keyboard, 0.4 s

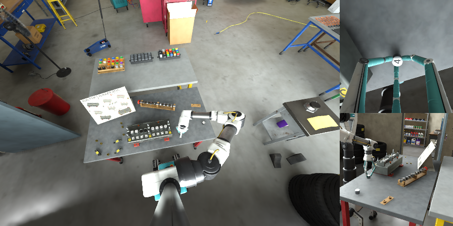R 106 1116 343, 0 100 0, 77 0 -64, 27, tips 0 -19 199, 19 13 199, -15 9 199. Base. Camera 1143, 0 89 46, 100 0 0

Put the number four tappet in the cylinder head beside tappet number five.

> r2 x15 index 0 -1 0
